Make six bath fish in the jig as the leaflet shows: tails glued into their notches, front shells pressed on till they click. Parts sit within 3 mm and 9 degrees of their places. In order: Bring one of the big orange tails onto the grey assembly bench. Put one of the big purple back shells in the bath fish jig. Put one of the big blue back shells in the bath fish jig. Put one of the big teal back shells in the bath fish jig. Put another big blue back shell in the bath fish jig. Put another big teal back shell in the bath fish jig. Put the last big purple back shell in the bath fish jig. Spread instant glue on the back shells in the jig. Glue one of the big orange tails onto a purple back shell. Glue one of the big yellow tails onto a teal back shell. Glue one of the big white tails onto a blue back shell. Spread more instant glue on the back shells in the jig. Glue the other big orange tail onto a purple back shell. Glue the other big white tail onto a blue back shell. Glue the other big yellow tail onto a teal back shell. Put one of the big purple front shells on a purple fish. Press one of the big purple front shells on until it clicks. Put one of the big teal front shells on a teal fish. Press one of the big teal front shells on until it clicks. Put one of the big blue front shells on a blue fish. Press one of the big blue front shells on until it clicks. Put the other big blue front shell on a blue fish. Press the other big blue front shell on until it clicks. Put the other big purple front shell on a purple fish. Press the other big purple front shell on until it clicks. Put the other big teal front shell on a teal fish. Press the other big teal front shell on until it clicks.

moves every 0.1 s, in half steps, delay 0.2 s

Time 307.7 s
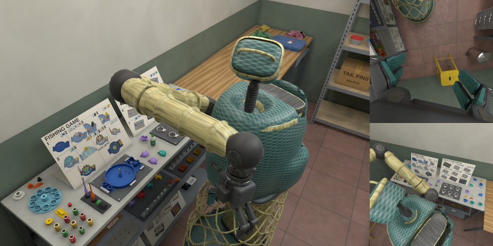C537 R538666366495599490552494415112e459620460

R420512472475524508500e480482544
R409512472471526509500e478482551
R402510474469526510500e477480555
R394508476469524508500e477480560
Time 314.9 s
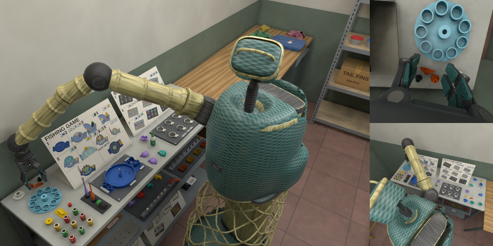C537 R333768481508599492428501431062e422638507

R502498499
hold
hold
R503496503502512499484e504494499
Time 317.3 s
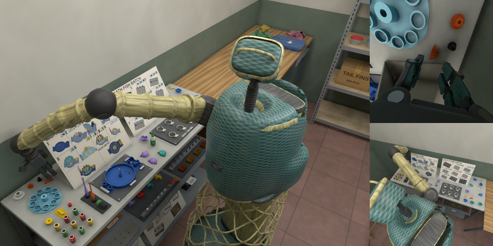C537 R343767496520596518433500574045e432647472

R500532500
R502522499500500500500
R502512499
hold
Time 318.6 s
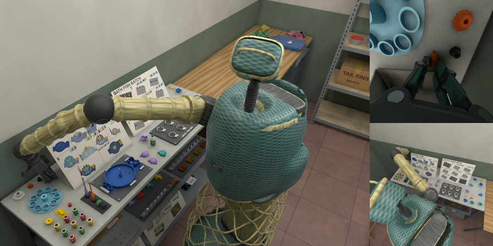C537 R343776496521596518434500576021e429653472

R501492497
R501480496
R501464489500498500500
R503452482500494500500
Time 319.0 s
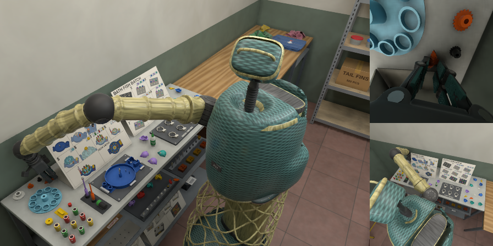C537 R343776496521596518434500576020e429653472

R512444463502484499500
R520438442500470500500
R528432422498450501500
R538430413494434502500
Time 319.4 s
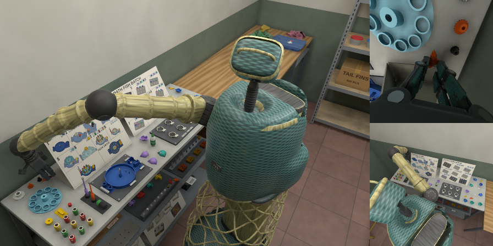C537 R344767491520596519430500571020e433646470

R549430416489422504500e573402492
R562434422485414505500e574388515
R572438429482412502500e568386537
R582440433480412498500e559392561
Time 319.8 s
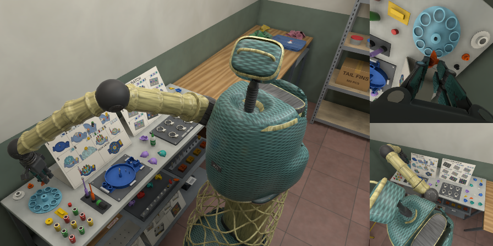C537 R352752473507597521405500530020e448629464

R586442433481412493500e545402578
R587446437482412491500e534416588
R595454448486412490500e528430590
R605466459491412490500e524442585
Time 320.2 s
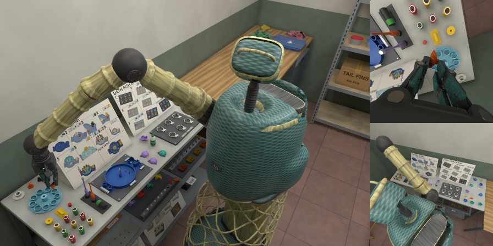C537 R369739458496600509407500463020e462605475

R613476471496412493500
R615482479498412494500
R612486482499412496500
R602490483499414498500
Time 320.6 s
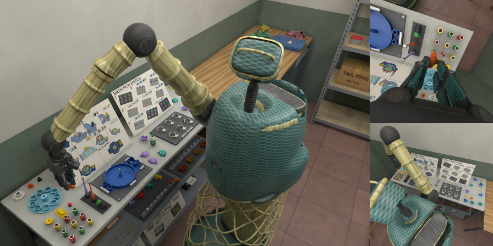C537 R392730448499600500452500412020e469591492

R586492488501422497500
R568492489501432497500e497490551
R548494491499450498500e490496543
R530498497499466498500
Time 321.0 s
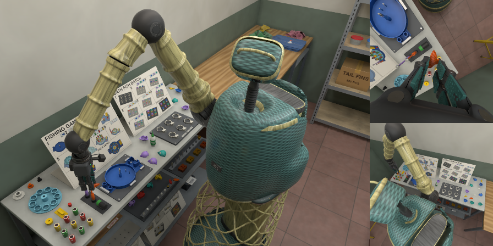C537 R414728445499600500516500401020e475584504

R514500498499482498500
R504500499
R500500500
hold
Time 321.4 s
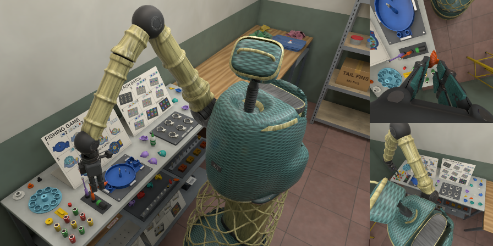C537 R422727444500600500543500410020e474583510

hold
hold
B500500498
B500500494
B500500487
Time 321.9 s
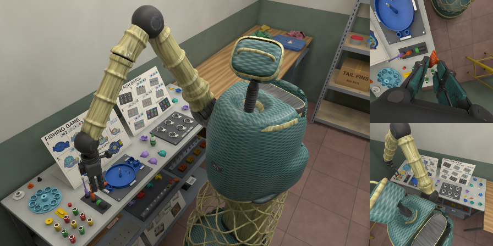C537 R422727444500600500543500410020e473583510

B500500480
B500500473
R501498502 B500500466
B500500460
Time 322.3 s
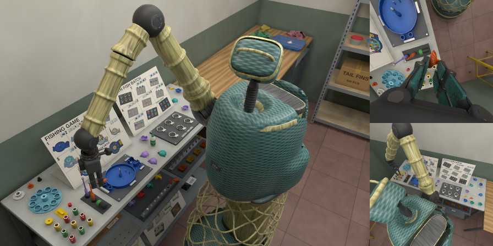C537 R420727450500600500540500408020e474583514

R501500502 B500500454
B500500448
B500500443
R501498502 B500500438
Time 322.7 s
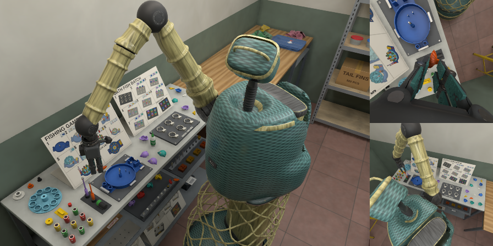C537 R415727470500600500528500404020e477583528

B500500433
B500500429
B500500426
B500500424
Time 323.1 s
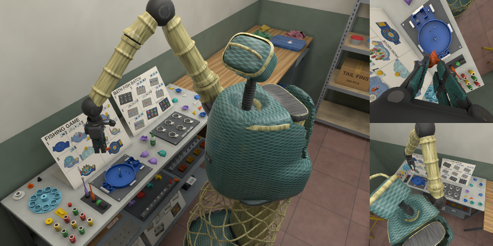C537 R412727503500600500509500400020e484583548

B500500421
B500500419
B500500418
B500500418
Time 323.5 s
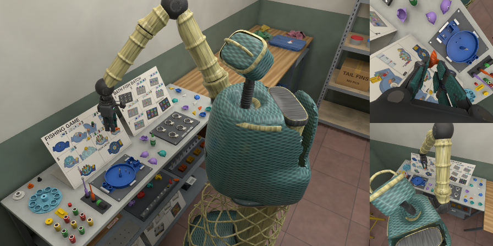C537 R418727544500600500486500401020e498583571

B500500418
B500500418
B500500419
B500500422
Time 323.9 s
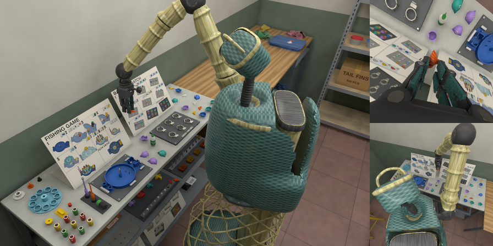C537 R434727584500600500461500408020e518583590

B500500425
B500500427
B500500430
B500500434
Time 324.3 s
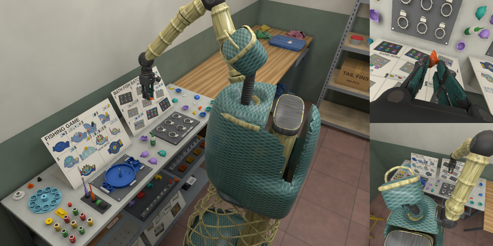C537 R459727618500600500440499420020e542583604

B500500439
B500500444
B500500450
R497500499 B500500456
